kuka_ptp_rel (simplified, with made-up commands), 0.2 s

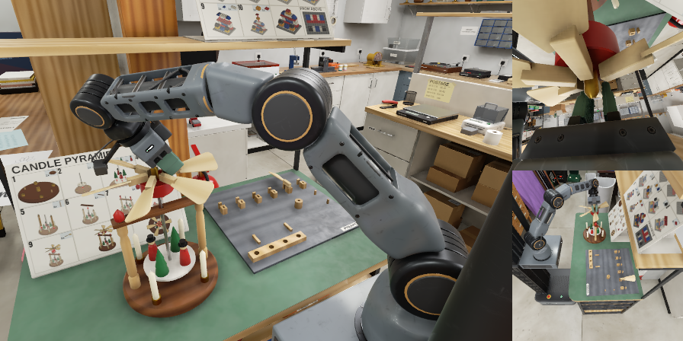R joints -44 39 61 -30 100 130, 485 280 332, 10 -58 -81, 99 9 5, 17. Torso joints 586. Base. Camera -103 389 622, 78 -42 -47, -47 -88 2

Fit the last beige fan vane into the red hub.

PTP_REL {A1 -0.02, A2 0.01, A3 -0.31, A4 -0.02, A5 0.28, A6 -0.14}
GRIP(25.7)
